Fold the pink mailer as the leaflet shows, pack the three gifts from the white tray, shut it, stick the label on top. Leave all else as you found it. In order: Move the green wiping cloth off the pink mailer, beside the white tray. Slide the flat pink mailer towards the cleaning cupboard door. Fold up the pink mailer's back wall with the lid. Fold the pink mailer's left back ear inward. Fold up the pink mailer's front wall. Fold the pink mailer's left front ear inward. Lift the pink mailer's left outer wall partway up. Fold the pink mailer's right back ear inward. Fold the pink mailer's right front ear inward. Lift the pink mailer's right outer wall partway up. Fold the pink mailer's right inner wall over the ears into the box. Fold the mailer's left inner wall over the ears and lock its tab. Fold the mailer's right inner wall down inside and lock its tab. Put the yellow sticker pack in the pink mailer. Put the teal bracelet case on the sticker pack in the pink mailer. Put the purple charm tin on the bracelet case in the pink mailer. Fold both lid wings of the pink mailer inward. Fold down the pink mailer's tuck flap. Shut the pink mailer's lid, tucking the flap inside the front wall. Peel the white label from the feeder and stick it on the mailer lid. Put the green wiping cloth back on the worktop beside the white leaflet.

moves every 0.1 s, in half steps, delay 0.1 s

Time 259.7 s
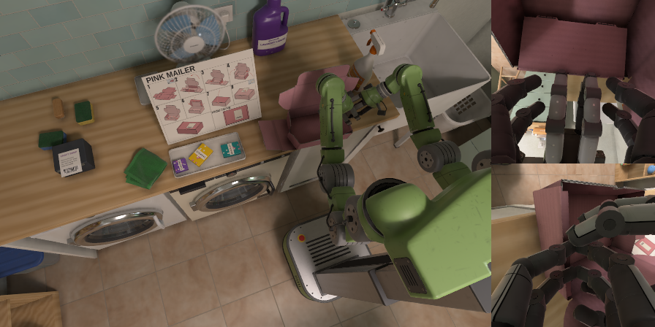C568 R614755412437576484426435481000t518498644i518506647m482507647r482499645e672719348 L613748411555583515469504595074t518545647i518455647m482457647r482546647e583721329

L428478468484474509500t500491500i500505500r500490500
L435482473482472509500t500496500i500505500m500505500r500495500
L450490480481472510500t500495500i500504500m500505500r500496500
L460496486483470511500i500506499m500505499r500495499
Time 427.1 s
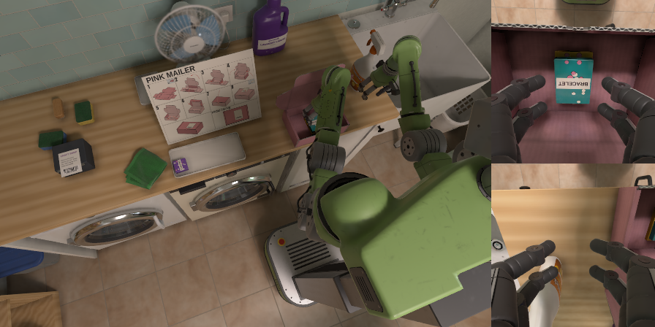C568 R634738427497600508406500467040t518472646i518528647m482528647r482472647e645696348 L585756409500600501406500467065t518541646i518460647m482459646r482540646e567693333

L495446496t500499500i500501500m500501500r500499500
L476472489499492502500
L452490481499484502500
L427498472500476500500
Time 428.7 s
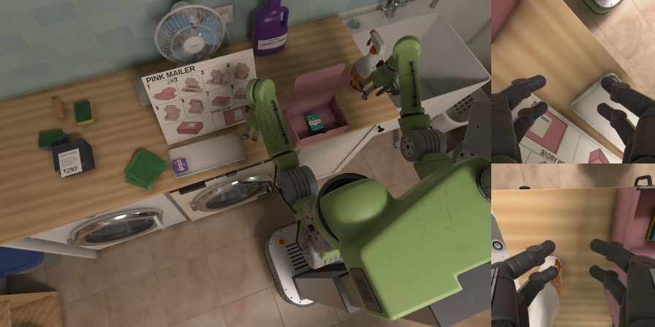C568 R634738427497600508406500466040t518472646i518528647m482528647r482472647e645696348 L517747386501600500456501410064t518540646i518460647m482460646r482539646e544692314

L401498463499468502500
L403498464499466502500
L403498464499466502500
L400498465499468502500
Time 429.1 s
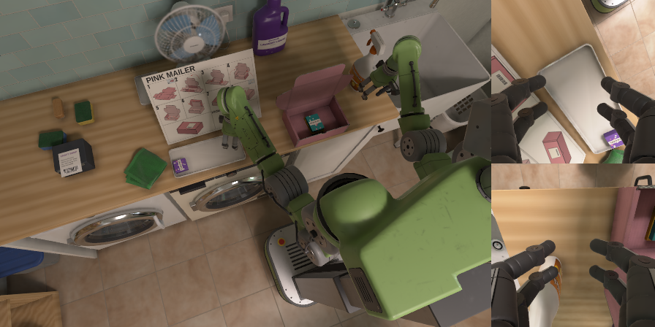C568 R634738427497600508406500466040t518472646i518528647m482528647r482472647e645696348 L495747378500600500480500402064t518540646i518460647m482460646r482539646e537691313

L400498465501468503500
Re499498502 L401498463501468503500e451498506
Re499496502 L403500462499468502500e449498507
L403506464499468502500
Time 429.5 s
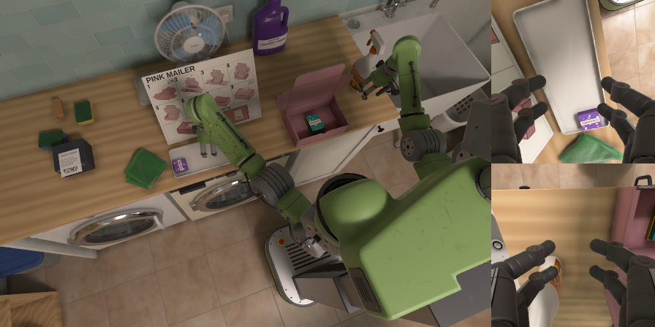C568 R634738427497600508406500466040t518472646i518528647m482528647r482472647e645696348 L473747371500600500505500400064t518540646i518460647m482460646r482539646e527690314

L404516464501470503500
L410528466501472503500
L421536470499476502500
L440532479499482502500
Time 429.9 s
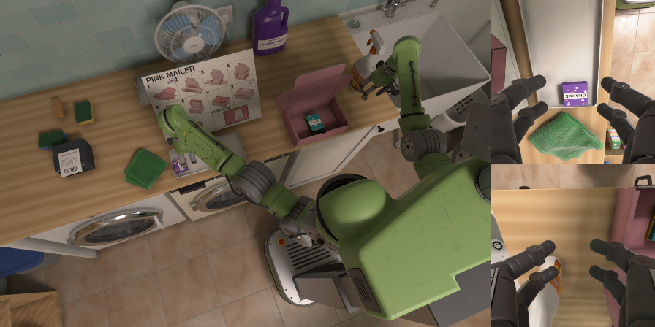C568 R634738427497600508406500466040t518472646i518528647m482528647r482472647e645696348 L453752364500600500527500404064t518540646i518460647m482460646r482539646e514689315

L459524485501488503500
L482512491
hold
hold
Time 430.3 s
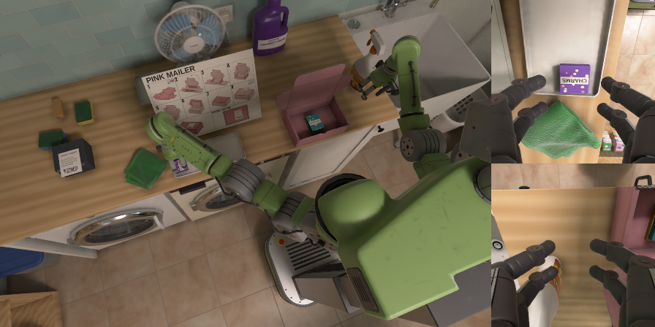C568 R634738427497600508406500466040t518472646i518528647m482528647r482472647e645696348 L444756361500600500534500406064t518540646i518460647m482460646r482539646e507688316

L504498499
hold
R503500499
hold
R504500499
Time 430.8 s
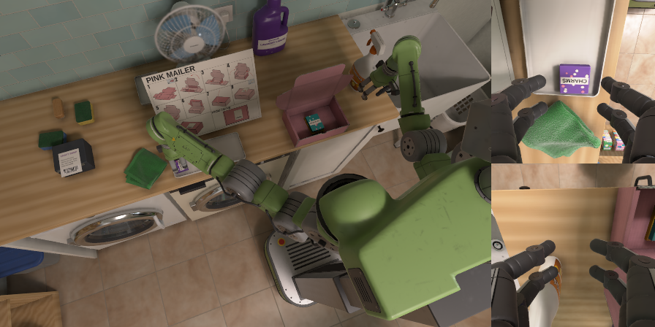C568 R634738427497600508406500466040t518472646i518528647m482528647r482472647e645696348 L445756361500600500534500406064t518540646i518460647m482460646r482539646e508689316

hold
hold
hold
L501516498t500499500i500501500m500501500
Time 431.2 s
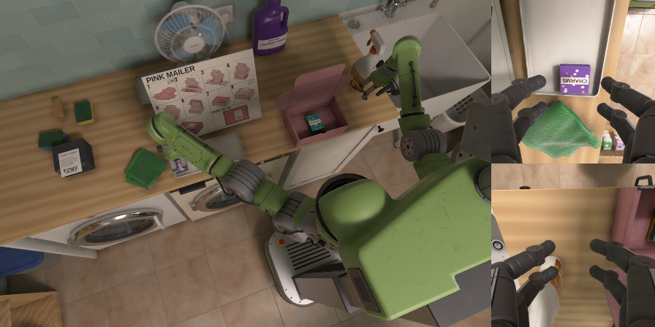C568 R634738427497600508406500467040t518472646i518528647m482528647r482472647e645696348 L445756361500600500534500406064t518540646i518460647m482460646r482539646e508689316

L501536498
L501542498
L501538498
L503532499
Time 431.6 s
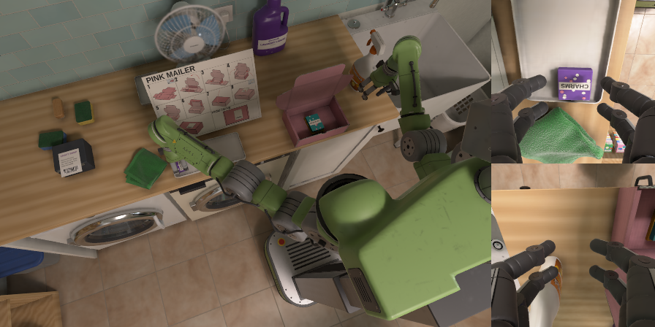C568 R634738427497600508406500467040t518472646i518528647m482528647r482472647e645696348 L444763361500600500534500406062t518539646i518461647m482460646r482539646e507691316

L502528501
L500516506
L499506508
L501508504
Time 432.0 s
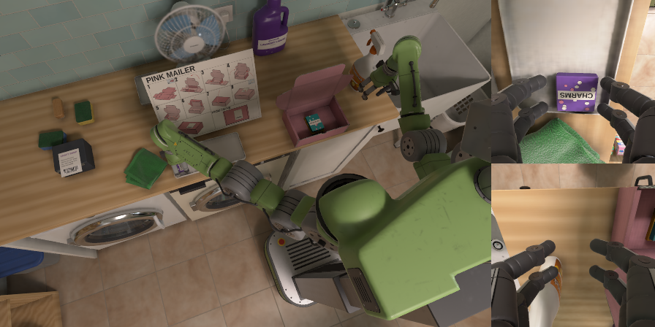C568 R634738427497600508406500467040t518472646i518528647m482528647r482472647e645696348 L444769362500600500534500406062t518539646i518461647m482461646r482539646e506692317

L503512499
hold
hold
L503498499
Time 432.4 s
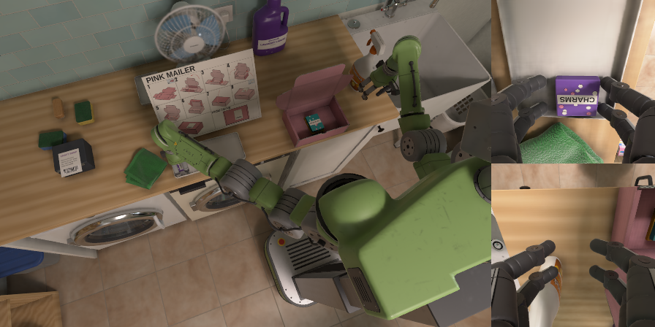C568 R634738427497600508406500467040t518472646i518528647m482528647r482472647e645696348 L444771362500600500534500406062t518539646i518461647m482461646r482539646e506693318

Lt500497500i500503500m500503500r500497500
Lt500495500i500505500m500505500r500495500
Lt500495500i500505500
Lt500495500i500505500m500505500r500495500
Lt500495500i500505500m500505500r500495500
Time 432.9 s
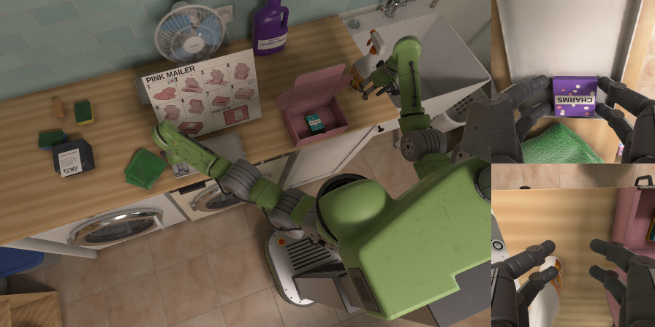C568 R634738427497600508406500467040t518472646i518528647m482528647r482472647e645696348 L444771362500600500534500406054t518535647i518465647m482464646r482536646e506693318

Lt500495500i500505500m500505500r500495500
Lt500501500i500501500m500505500r500500501
Lt500496499i500507499m500505499r500495499
Lt500491498i500513497m500511498r500487497
Lt500486497i500518495m500516496r500481495
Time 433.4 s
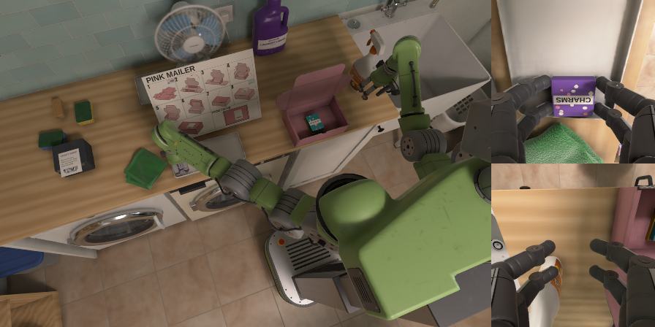C568 R634738427497600508406500467040t518472646i518528647m482528647r482472647e645696348 L444771362500600500534500406049t518532647i518468647m482468646r482533647e506693318

hold
Lt500488497m500516496r500483496
L503494499
L503474499
L503452499
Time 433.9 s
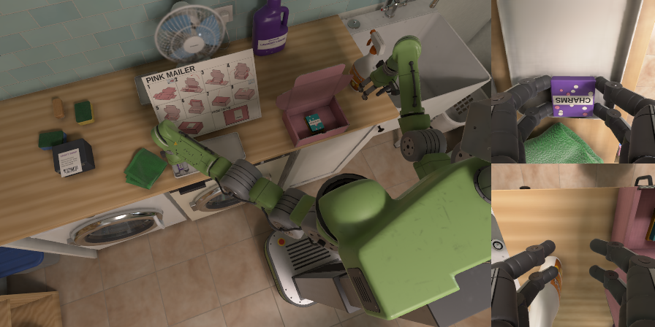C568 R634738427497600508406500466040t518472646i518528647m482528647r482472647e645696348 L444771362500600500534500406047t518531646i518468646m482469646r482532646e506693318

L513436500500504500500
L527430503500510500500
L547426512500520500500
L567428519499528497500
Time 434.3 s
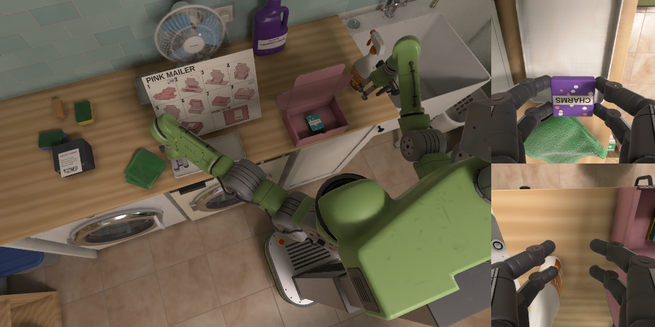C568 R634738427497600508406500467040t518472646i518528647m482528647r482472647e645696348 L446759363499600500530501405047t518531646i518468646m482469646r482532646e509690316

L586444526499532497500
L596464529500534500500e556506497
L602482530500534500500e556514497
R501498498 L604492530499534497500e552512497
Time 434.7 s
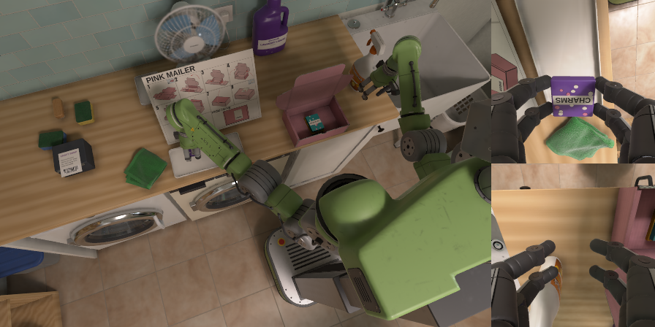C568 R634738427497600508406500467040t518472646i518528647m482528647r482472647e645696348 L463747368499600501508501400047t518531646i518468646m482469646r482532646e520689315

L604498530499534497500e549510498
L604500530499534497500e547510498
L606500531499534497500
L604498530499532497500
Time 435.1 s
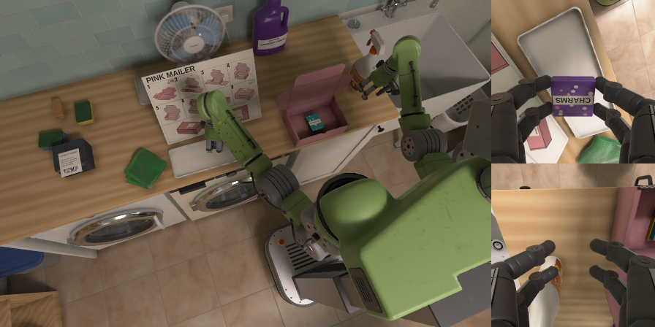C568 R634738427497600508406500467040t518472646i518528647m482528647r482472647e645696348 L485746375499600500483500401047t518531646i518468646m482469646r482532646e532692313

L604498530501532498500
L604498530501534498500
L604498530501534498500
L601496531501532498500
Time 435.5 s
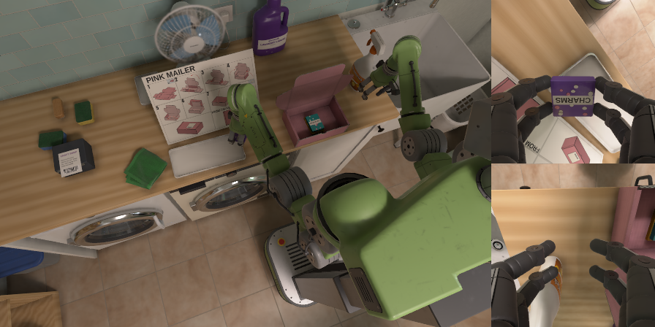C568 R634738427497600508406500467040t518472646i518528647m482528647r482472647e645696348 L508746382499600500459500409047t518531646i518468646m482469646r482532646e541692312

L601498531500532500500
L602498530500532500500
L602498530501532498500
L600496529501532498500
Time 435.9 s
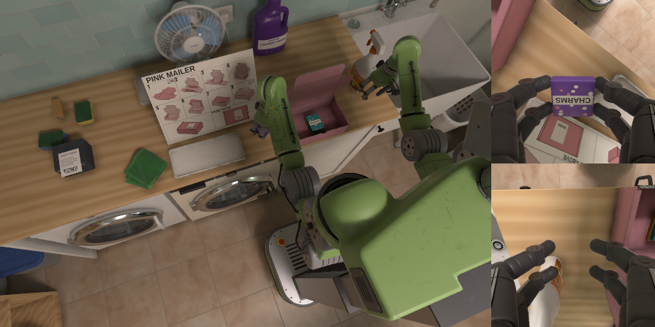C568 R634738427497600508406500467040t518472646i518528647m482528647r482472647e645696348 L530745389499600500438499422047t518531646i518468646m482469646r482532646e548692314

L600496529499532497500
L600496529499532497500
L602496530501532498500
Re499498502 L600498529503532499500e535502533
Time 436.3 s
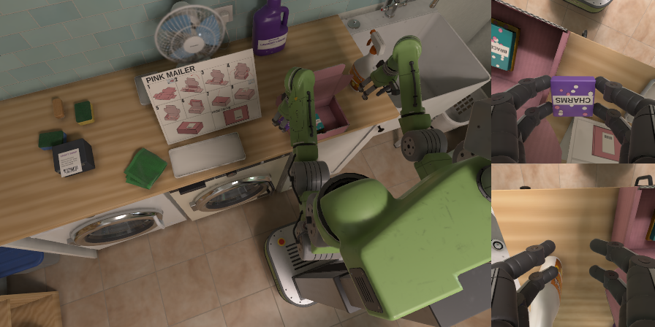C568 R635738427497600508406500467040t518472646i518528647m482528647r482472647e645696348 L553745396499600499421499439047t518531646i518468646m482469646r482532646e555691320

L596496529501532498500
L590496527501530498500
L573496521501522498500
L549498511501516498500
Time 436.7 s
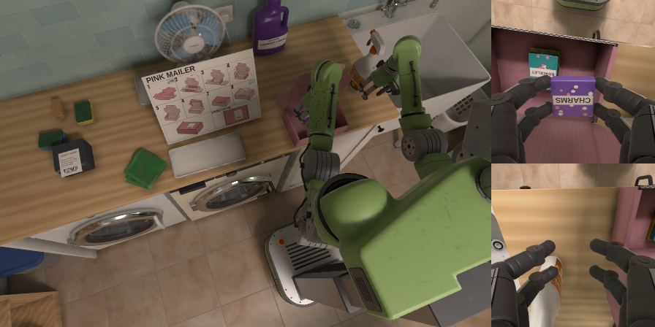C568 R635738427497600508406500467040t518472646i518528647m482528647r482472647e645695348 L574744403499600500408499460047t518531646i518468646m482469646r482532646e562690327

L524498504
L505498498502502501500
hold
L497498497501500498500
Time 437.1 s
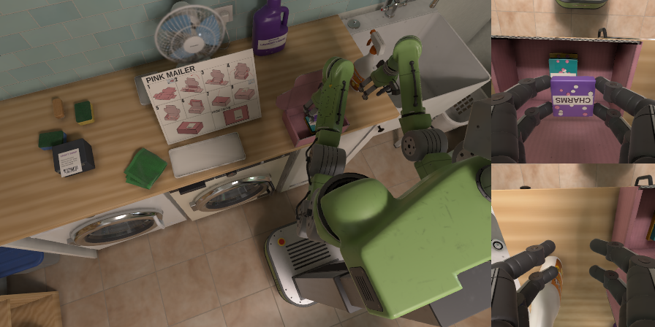C568 R635738427497600508406500467040t518472646i518528647m482528647r482472647e645695347 L581744405499600500406499467047t518531646i518468646m482469646r482532646e565689330

hold
hold
hold
hold
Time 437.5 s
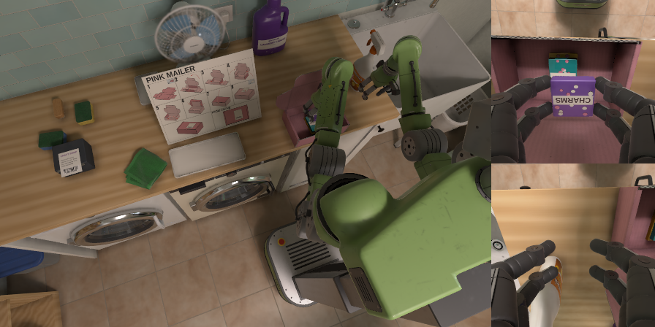C568 R635738427497600508406500467040t518472646i518528647m482528647r482472647e645695348 L581744405500600500406500467047t518531646i518468646m482469646r482532646e565689330

R498498495
R496498494
hold
hold
hold
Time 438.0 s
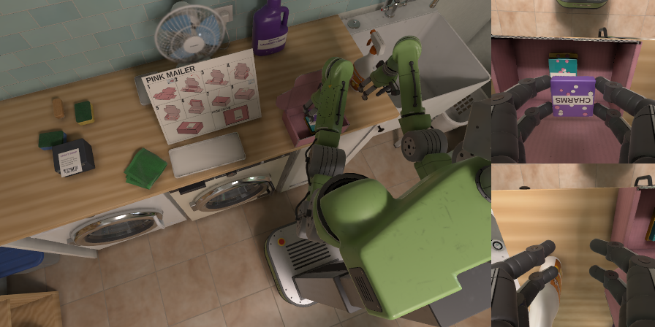C568 R634738427497600508406500467040t518472646i518528647m482528647r482472647e645696347 L581744405500600500406500467047t518531646i518468646m482469646r482532646e565689330

L511504512
L519512526
Re501508504 L515532522e508494520
L510550514
